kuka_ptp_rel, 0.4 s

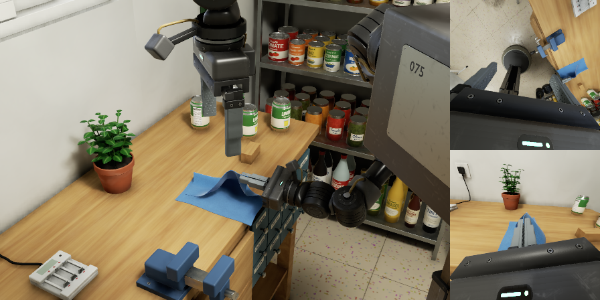R joints -37 16 -16 105 67 7 7, 263 -491 975, 72 -70 0, -67 -68 29, 2. L joints 151 -13 -131 90 -26 58 -154, 453 -56 1392, 0 0 -100, 0 -100 0, 110. Torso joints 932. Camera 619 530 1723, -24 -82 -52, -96 29 -1

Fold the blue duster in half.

R: PTP_REL {A1 0.78, A2 -0.40, A3 -1.45, A4 -0.18, A5 0.39, A6 -0.01, A7 -7.16}
R: GRIP(0.2)
L: PTP_REL {A1 -0.05, A2 0.04, A3 -0.07, A4 0.01, A5 0.02, A6 -0.03, A7 -0.07}
